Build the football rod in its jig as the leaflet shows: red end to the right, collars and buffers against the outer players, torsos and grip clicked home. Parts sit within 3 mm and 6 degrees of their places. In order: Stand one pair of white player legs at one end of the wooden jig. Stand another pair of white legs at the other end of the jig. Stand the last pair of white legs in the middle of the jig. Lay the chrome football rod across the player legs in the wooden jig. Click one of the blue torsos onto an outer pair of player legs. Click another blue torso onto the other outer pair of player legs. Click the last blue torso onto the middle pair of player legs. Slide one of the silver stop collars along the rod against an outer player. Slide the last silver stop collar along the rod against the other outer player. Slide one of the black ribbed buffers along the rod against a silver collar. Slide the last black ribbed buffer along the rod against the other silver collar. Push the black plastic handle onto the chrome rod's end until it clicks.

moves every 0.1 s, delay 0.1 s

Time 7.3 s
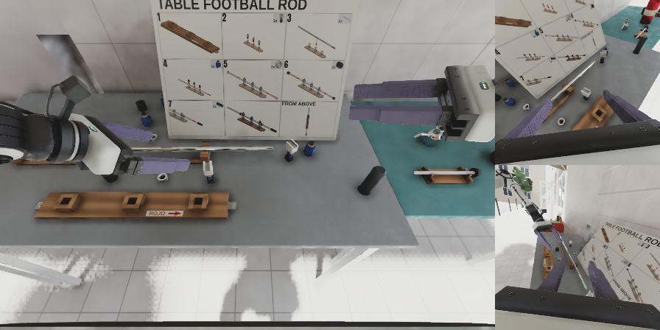C551 R546562334414531541543500590054e612587247 L454591332546571554577500436128e374504255 E500552

R492540522493514492500e496504498
R492540522492514492500e496503501
R493540522492513492500e494504504
R494540522493513492500e491505507
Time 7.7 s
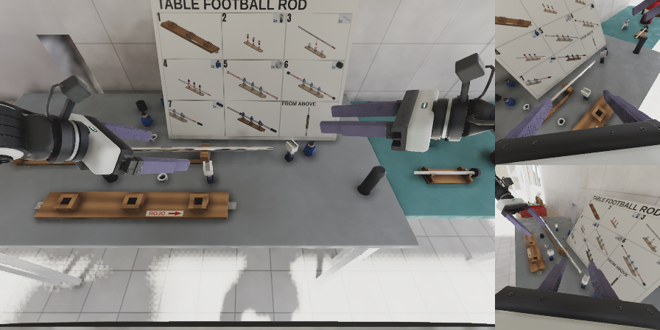C551 R542580344428546552560504580054e610589248 L454591332546571554577500436128e374504255 E500552

R493540522493513491500e488507509
R493540521493513491500
R493540521493514492500
R494539521493514492500
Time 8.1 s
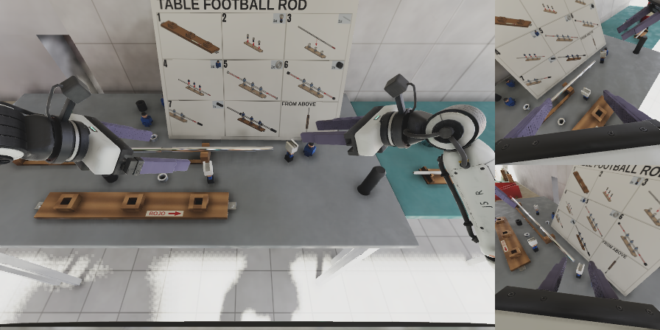C551 R539598353446560559575503566054e603592253 L454591332546571554577500436128e374505255 E500552

R495535518493512493500
R496529515495510494500
R497521510496507495500
R498514506497504497500
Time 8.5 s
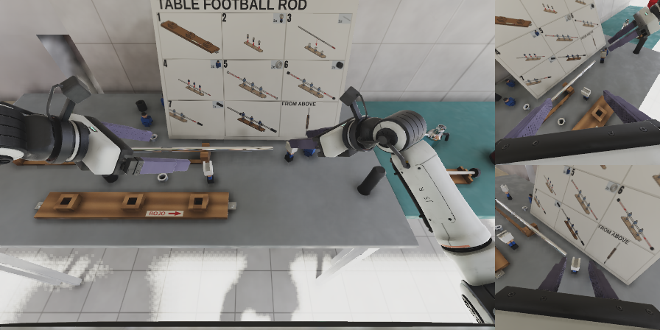C551 R537611360461570560584500554054e596594258 L454591332546571554577500436128e374505254 E500552

R499507503499502499500
hold
hold
hold
hold
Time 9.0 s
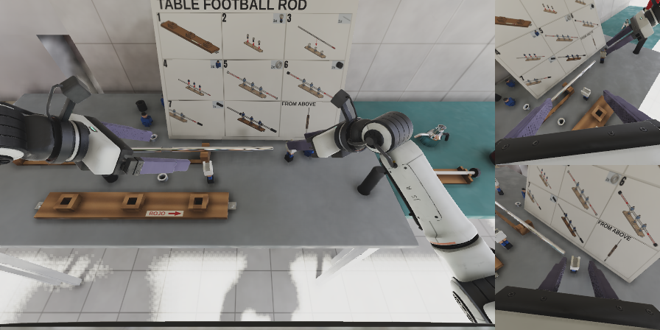C551 R536613361463571560585500552054e594594259 L454591332546571554577500436128e374505255 E500552

R498504502
R496510503
R494516505
R492519506
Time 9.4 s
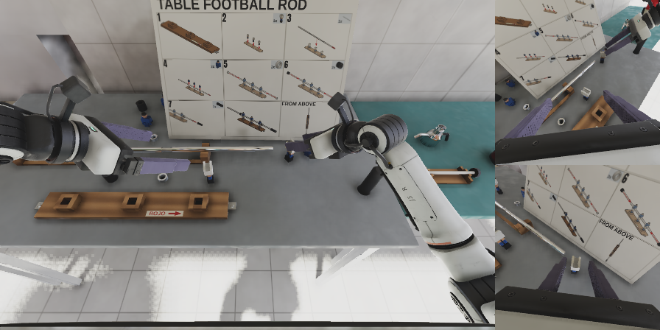C551 R535617362463571560585500552054e593595259 L454591332546571554577500436128e374505255 E500552

R493518507
R495515507
R496510505
R498506503
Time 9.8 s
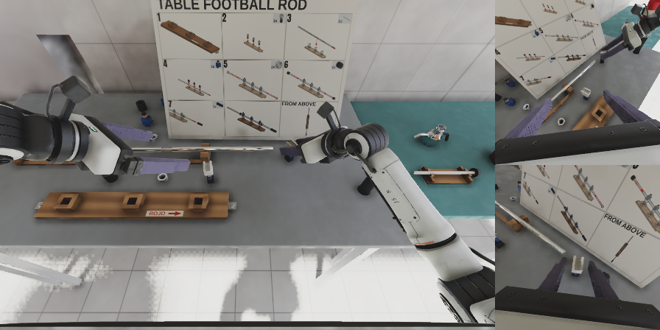C551 R532624365463571560585500552054e590596260 L454591332546571554577500436128e374505254 E500552

R500503502
hold
hold
R499499500500499500460
R500499500500499500460
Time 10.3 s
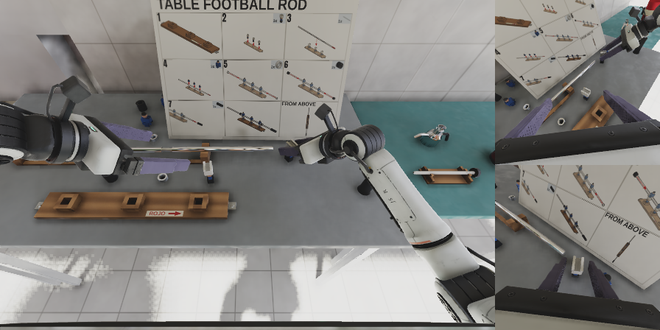C551 R532624365463571560585500552054e590596260 L454591332546571554577500436128e374505255 E500552

R501500500500500500460
hold
R500500500500500500460
R499500500500500500471
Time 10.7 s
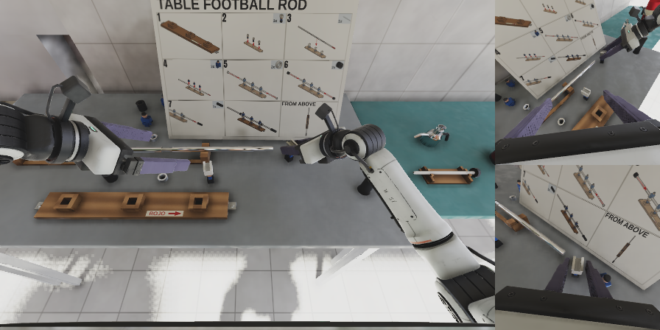C551 R532624365463571560585500553024e590596260 L454591332546571554577500436128e374505255 E500552

hold
R500500500
hold
R500497500
R499493499
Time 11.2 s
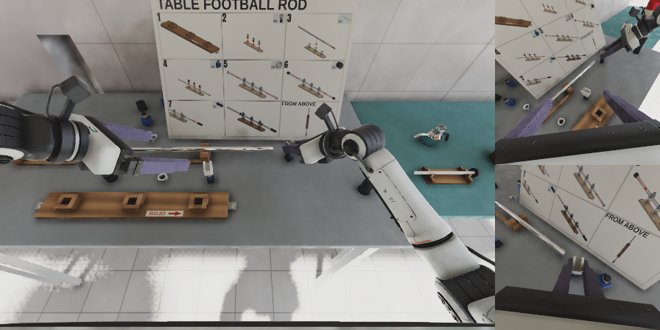C551 R532624365463571560585500553023e590596260 L454591332546571554577500436128e374505255 E500552

R494488496500498500500e498500503
R488487493500495500500e498499504
R479488488500491500500e498498505
R471489482500488500500
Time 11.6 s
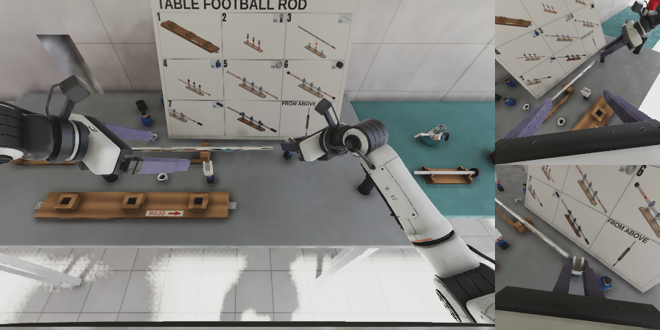C551 R528619363460571558582500557023e589596261 L454591332546571554577500436128e374504254 E500552

R465491478500485500500
R461494476499484500500
R459495475499483500500
R459495474500483500500
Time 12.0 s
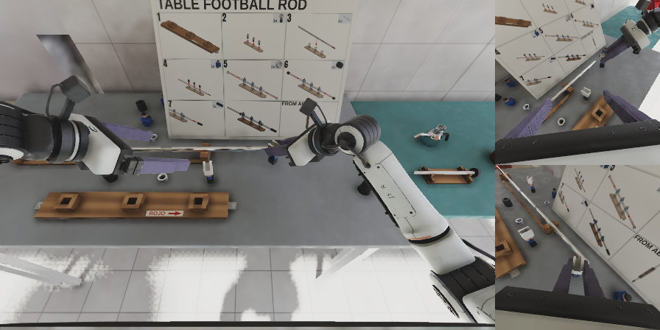C551 R512616353448571547567500574023e587595264 L454591332546571554577500436128e374504254 E500552

R460495474500483500500
R461495474500482500500e486500509
R461495475500482501500
R460495474499483501500
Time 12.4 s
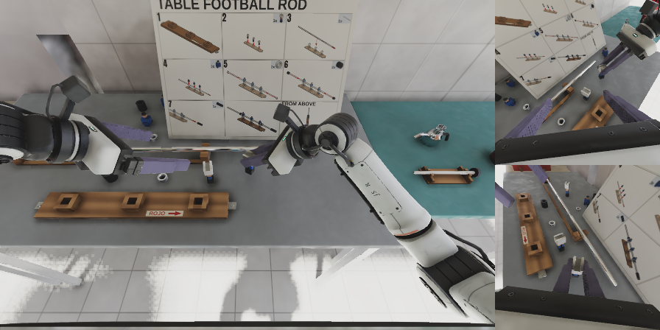C551 R494613341437571532545499589023e581595268 L454591332546571554577500436128e374504254 E500552

R461495474499483500500
R461495474500483500500
R462496474500484500500
R464496475500485500500
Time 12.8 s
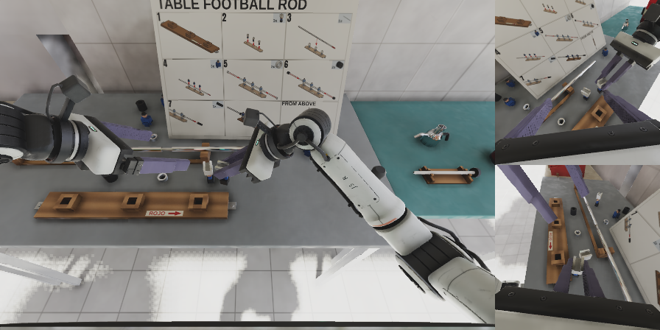C551 R477611330431571514520500598023e573593274 L454591332546571554577500436128e374504254 E500552

R470499479500487500500
R477504484500489501500e483499503
R486508490500493501500
R493509495500497500500
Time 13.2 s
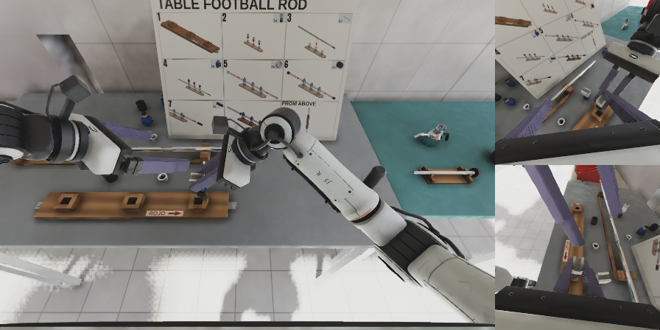C551 R465612321429571501502500600023e566592276 L454591332546571554577500436128e374505255 E500552

R497507498500499500500
R499505499
R500503500
hold
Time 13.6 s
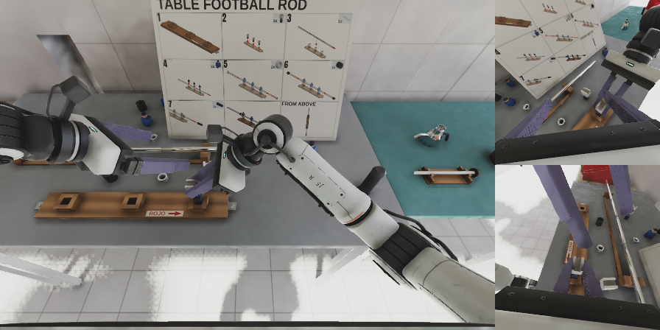C551 R463615320429571500500500600023e566593275 L454591332546571554577500436128e374505255 E500552

hold
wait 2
R501500500499500501500
R501500501497500503500
R502501502496500505500
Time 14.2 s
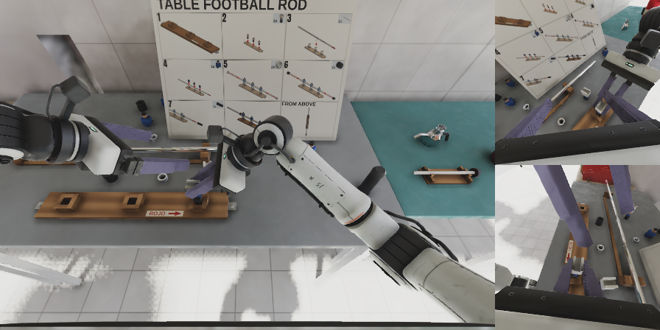C551 R464615320428570499500501600023e566593275 L454591332546571554577500436128e374505255 E500552

R502501501495500507500
R502502501494500507500
R502501502495500506500
R501501501497500504500
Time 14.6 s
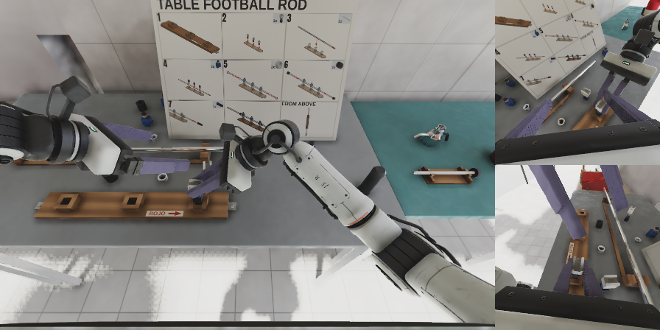C551 R465616321422562494499509600023e567594273 L454591332546571554577500436128e374505255 E500552

R500502500
R501503500
R502502501
R502501501501500498500
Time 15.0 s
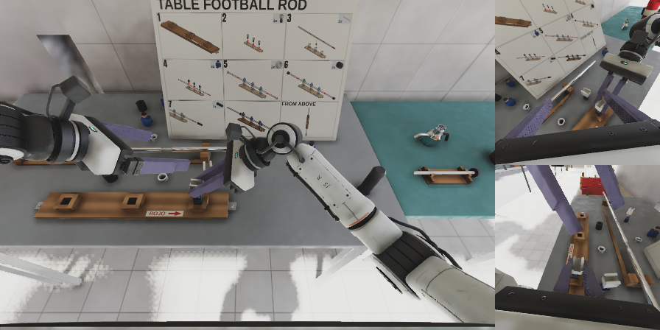C551 R465616321421560493499511599023e567595272 L454591332546571554577500436128e374505255 E500552

R500501500504500496500
R498502499506500494500
R497503498506500494500
R497503498506500494500
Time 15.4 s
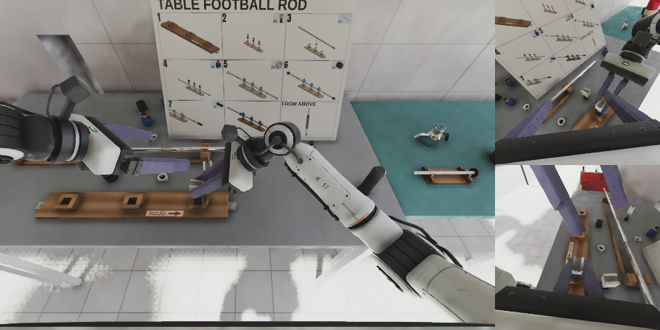C551 R464617321425566497500505600023e567594274 L454591333546571554577500436128e374505255 E500552

R498503498505500495500
R499504499503500497500
R500505500
R500507501
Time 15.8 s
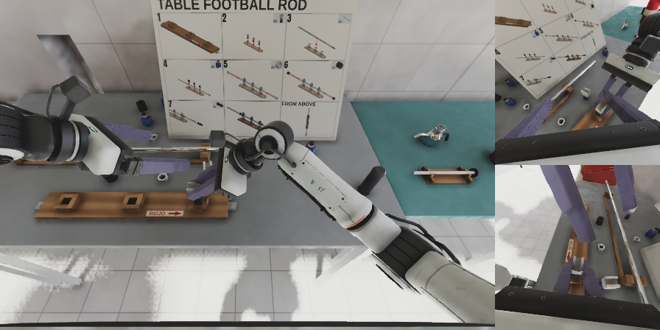C551 R464617320428570501500499600023e567594274 L454591333546571554577500436128e374505255 E500552

R500508501
R500505501
R500505500
R500505500
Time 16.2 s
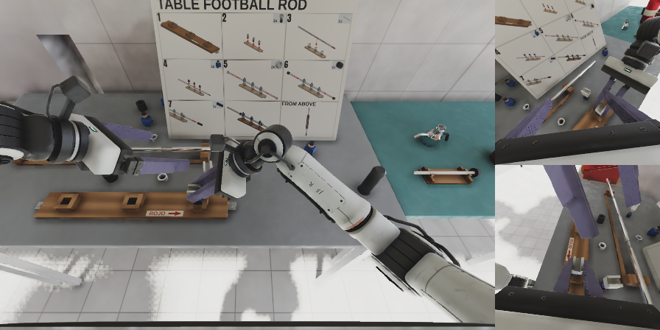C551 R463620320429570500500499600023e567594273 L454591332546571554577500436128e374505255 E500552

R500504500
hold
hold
R500502501500500500515
hold
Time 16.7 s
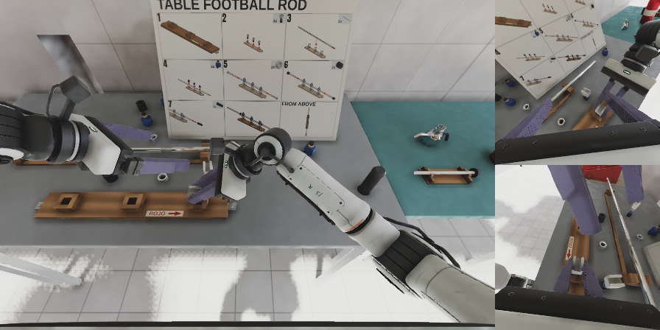C551 R463621320429570501500499600023e567594273 L454591333546571554577500436128e374505255 E500552

hold
hold
R500498499
R502495499
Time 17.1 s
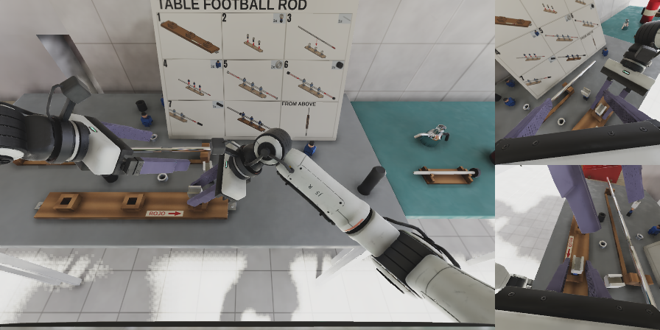C551 R464622320429570501500499600038e567594273 L454591332546571554577500436128e374505254 E500552

R505492500
R508486500e503499502
R512481500500501500500
R520479500500503500500
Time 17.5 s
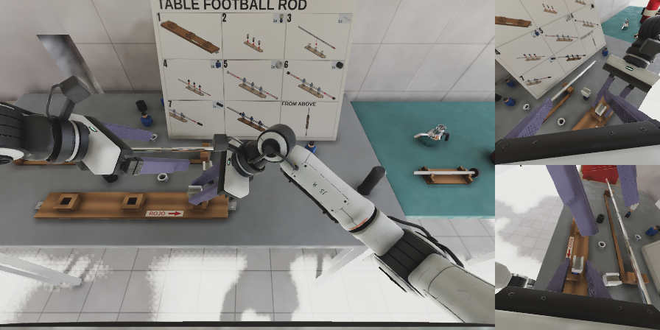C551 R466617320429570501500499600038e569594273 L454591332546571554577500436128e374504254 E500552

R529480501500505500500
R538484501500508500500
R545487501499510500500
R550490501499511500500e534502479
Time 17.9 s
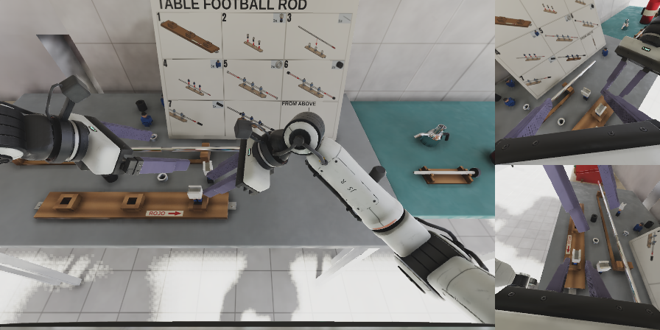C551 R481608320429570509511499599038e582593269 L454591332546571554577500436128e374504254 E500552

R552491502500512500500
R553492502500513500500
R554492502499513500500
R554493501499513500500
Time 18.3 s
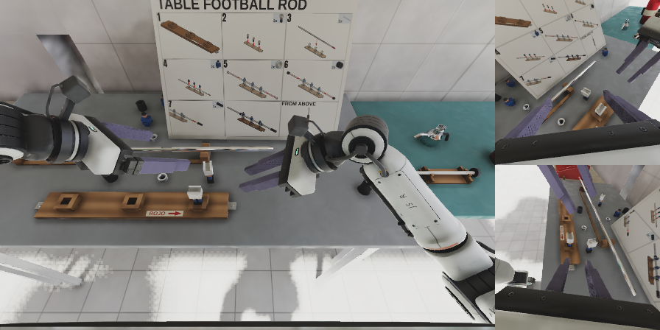C551 R504604321432570522530499596038e599592258 L454591332546571554577500436128e374504254 E500552

R553492501499513500500e532492470
R553492502500513500500e529490470
R554492502500513499500e529486469
R554492502499513499500e527485468
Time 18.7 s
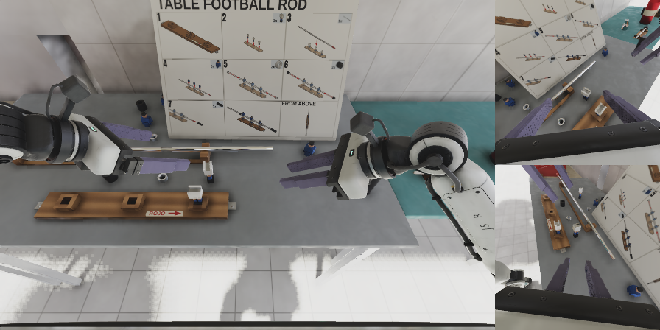C551 R528601322438570535548500587038e613587244 L454591332546571554577499436128e374504254 E500552

R554492502499513500500e523484468
R554492502500514500500e520485467
R555492501500514499500e515487468
R555492501500513500500e509490471
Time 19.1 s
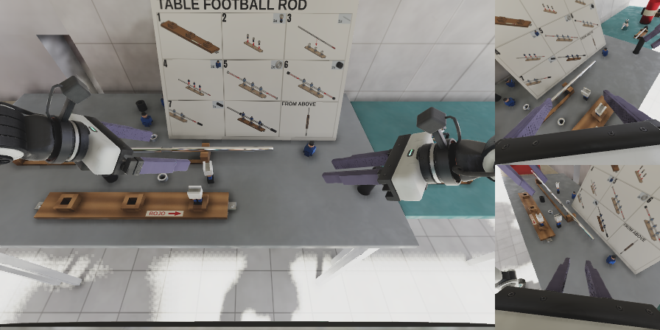C551 R553597323446570547566500575038e622581229 L454591332546571554577499436128e374504254 E500552

R553492502500513500500e504494475
R548493501499512499500
R540495501499510499500
R529497501500507500500
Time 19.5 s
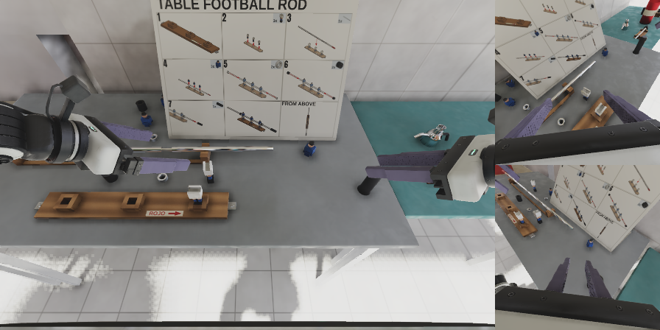C551 R575593323456571555578500562038e623579220 L454591332546571554577500436128e374504255 E500552

R518499501500504500500
R509499501
hold
R500500500500501500500
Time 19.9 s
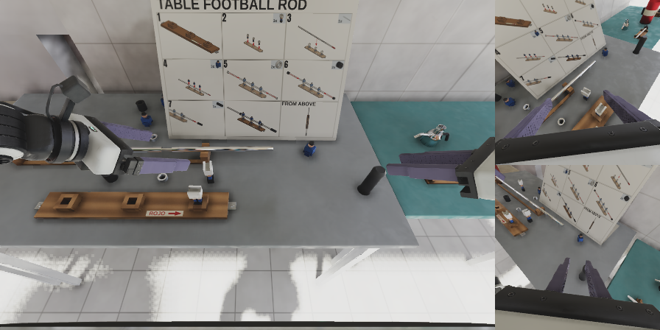C551 R582592323459571558581500558038e623579219 L454591332546571554577500436128e374504254 E500552

hold
hold
hold
L500498502501500500500
L499494506503500498500
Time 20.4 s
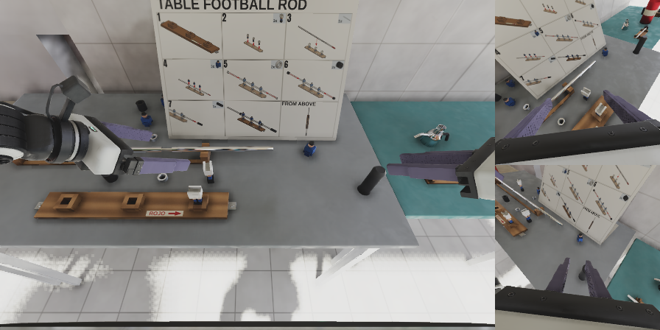C551 R581592323459570558582500558038e622579219 L454591333546571554577500436128e374505254 E500552

L497488510505499497500
L495481514507499495500e495502490
L494475518509499494500e494502488
L492470520511499493500e492508485
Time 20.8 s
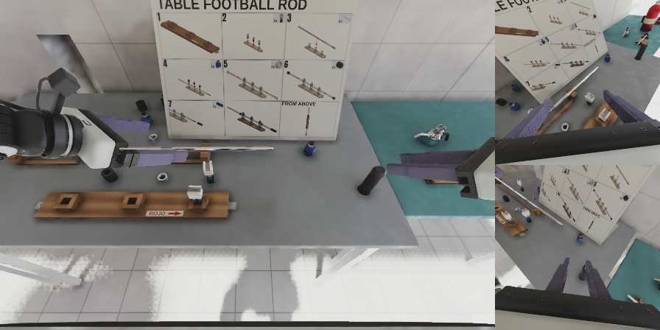C551 R581592323459570558582500558038e622579219 L452584338549563560577501436128e371506250 E500552

L490465520513499491500e490513482
L489460519515500490500e489516480
L488457517516502490500
L487457512516503491500
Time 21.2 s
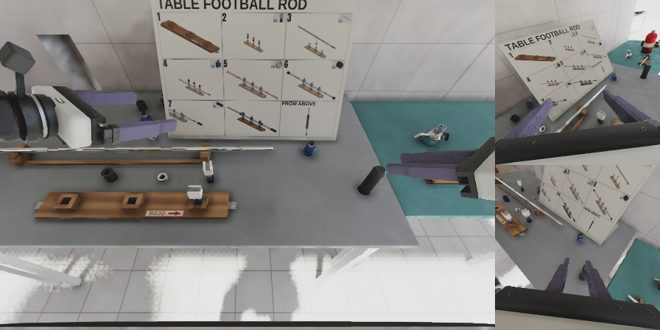C551 R581592323459570558582500558038e622579219 L448568346556542571578503437128e367512242 E500552

L486458507516504491500
L487461502516505491500e490533479
L488466496515507492500e492539481
L490475491513509494500e494540483
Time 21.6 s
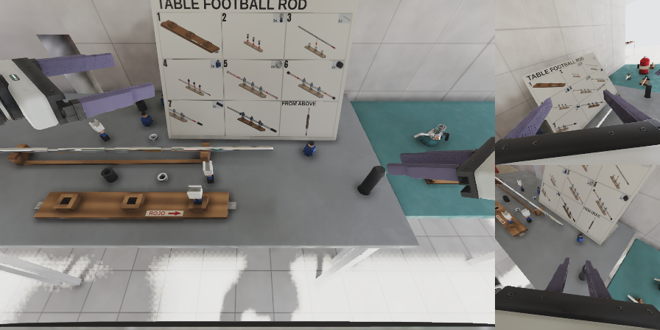C551 R581592323459570558582500558038e622579219 L442550349565516574574509433128e363525233 E500552

L494484488512510496500e499541486
L497494486510511498500e500543490
L501504485507512500500e504546497
L506514485504512502500e507545501
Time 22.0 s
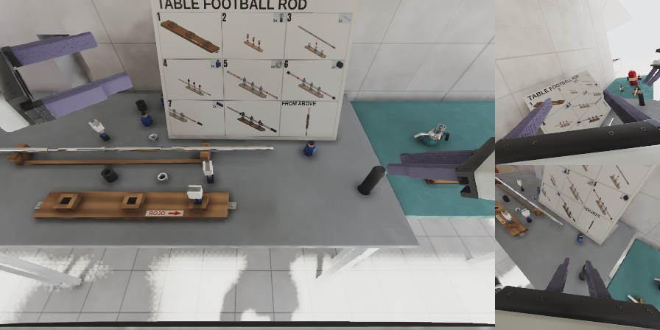C551 R581592323459570558582500558038e622579219 L440545343577501564562517424128e363544229 E500552

L510524487502512504500e510543506
L513532490499512506500e513542512
L516538492497512508500e516540517
L519542495495511510500e518536520
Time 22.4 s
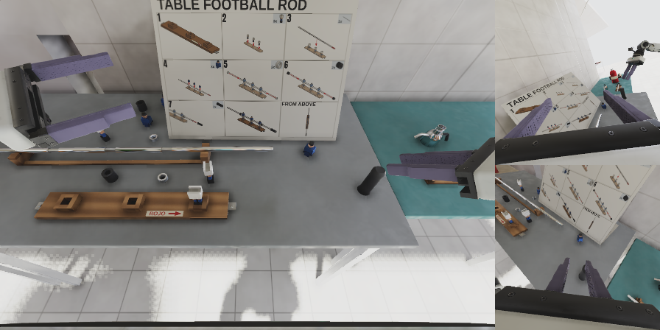C551 R581592323459571558582500558038e622579219 L445556338588506548546522414128e369563234 E500552

L520544498493510511500e520532524
L521545500491509512500e522528527
L521544502491508514500e523524528
L520541503491507515500e523519529
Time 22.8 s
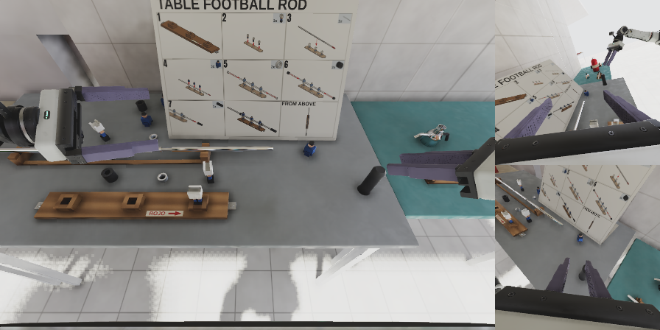C551 R581592323459571558582500558038e622579219 L454576337591526532528517406128e379577245 E500552

L518538505491505515500e523515529
L516534506491504514500e523512527
L514529506492503514500e523509526
L512525505493502514500e521506524
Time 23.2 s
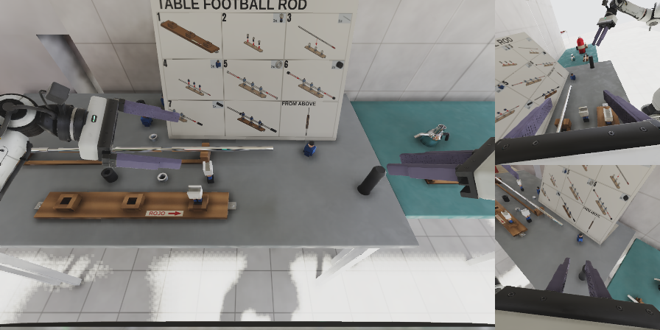C551 R581592323459571558582500558038e622579219 L462592339585548519517509402128e389582258 E500552

L510520505493501513500e519503521
L509516505494500511500e517502519
L507512505496500510500e515501515
L505509504497500508500e512500512
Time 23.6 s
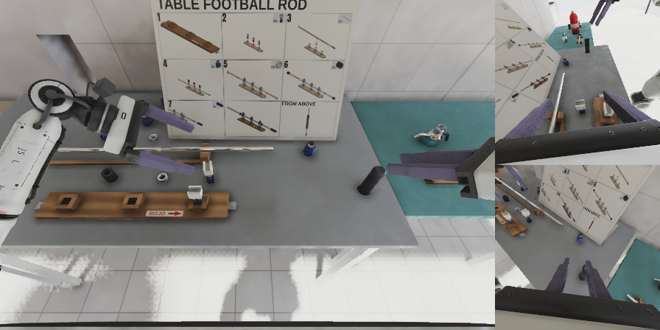C551 R581592323459571558582500558038e622579219 L466601341575565512515502401128e397583266 E500552

L503506503498500506500e509500509
L501504501499500504500
hold
L500500500
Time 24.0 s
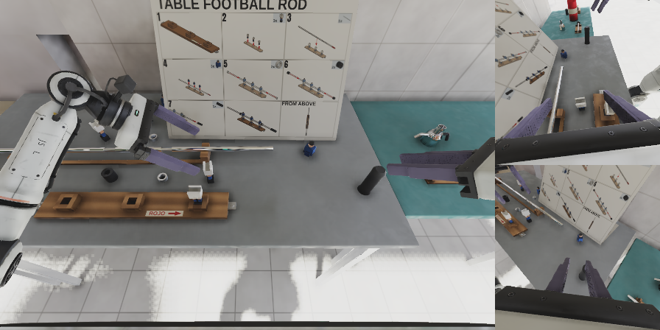C551 R581592323459571558582500558038e622579219 L467603342570571510514500401128e399583269 E500552

hold
hold
L501505500499500500460
L501511500499500500460
L500516500500500500460
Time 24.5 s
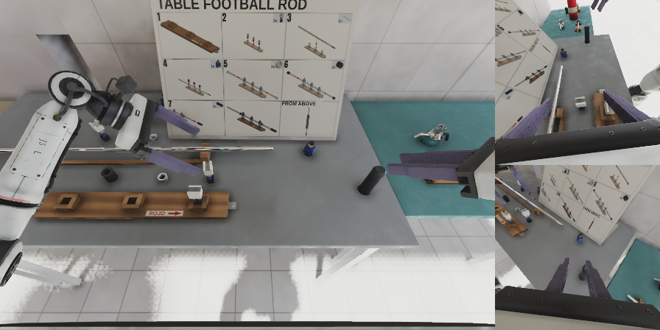C551 R581592323459570558582500558038e622579219 L467604342570571510514500401128e400584269 E500552

L500518500
L500517500500499500460
L500513500500499500474
L500507500
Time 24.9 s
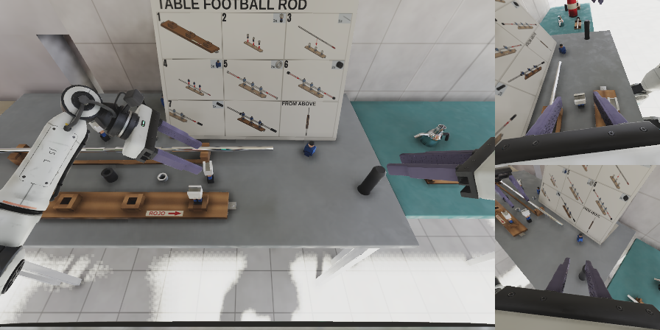C551 R581592323459571558582500558038e622579219 L467612342570571510515500401061e400586266 E500552

L500502500
hold
hold
hold
L503504500
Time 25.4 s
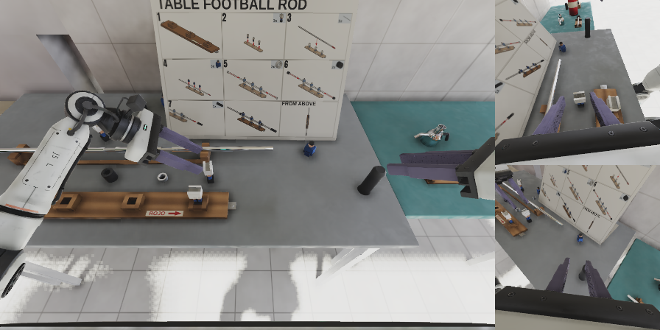C551 R581592323459571558582500558038e622579219 L468613342570571511515500401061e400586266 E500552

L506509499
L510515499
L511519499500501500500
L511519499
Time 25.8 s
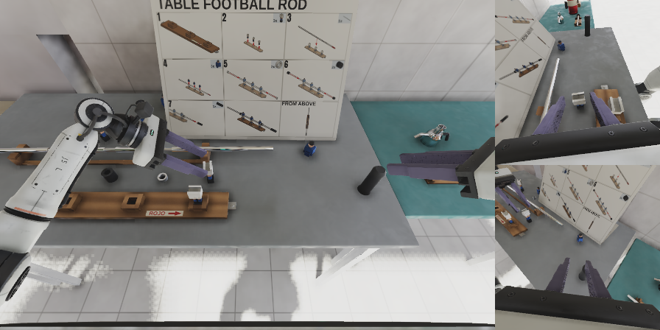C551 R581592323459571558582500558038e622579219 L471619342570571510514500401061e402588265 E500552

L510515500e510507498
L507510501
L504507501
hold
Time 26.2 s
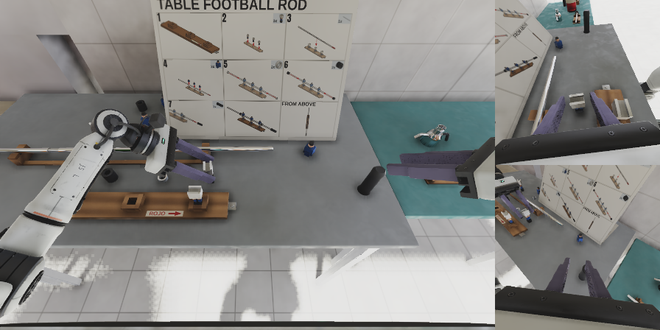C551 R581592323459571558582500558038e622579219 L475624342570571510514500401061e405590265 E500552

hold
L500500500500500500460
L500500500500500500460
L500500500500500500460
hold
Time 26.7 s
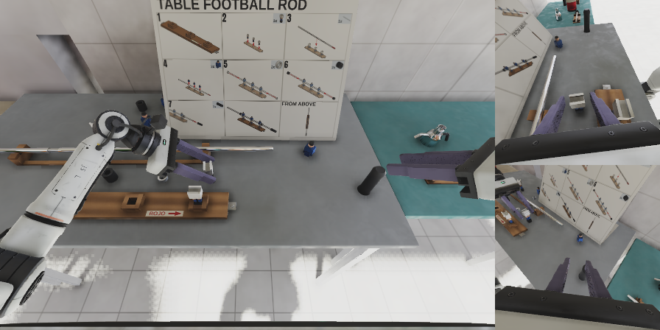C551 R581592323459571558582500558038e622579219 L475624342570571510514500401058e406590265 E500552

L500500500500500500460
L500500500500500500463
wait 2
L500499500
L500496500
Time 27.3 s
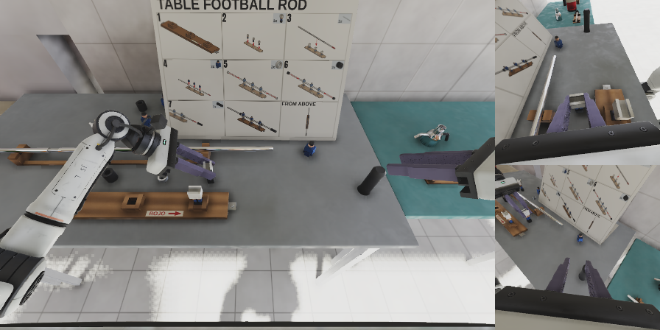C551 R581592323459570558582500558038e622579219 L475624342570571510514500401031e406590265 E500552

L499492500500499500500
L493489499500497500500
L486487497500494500500
L477488496500490499500
